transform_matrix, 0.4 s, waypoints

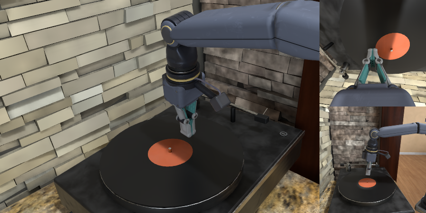R 407 279 179, 16 2 -99, -77 63 -12, 0. Camera -136 204 535, 86 21 -47, 18 -98 -11
matrix: -0.622 -0.766 0.163 0.407 -0.774 0.633 0.017 0.279 -0.116 -0.115 -0.987 0.179; gripper: 0.000

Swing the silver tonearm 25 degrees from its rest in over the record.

matrix: -0.629 -0.772 0.087 0.460 -0.775 0.632 0.013 0.218 -0.065 -0.059 -0.996 0.208; gripper: 0.030
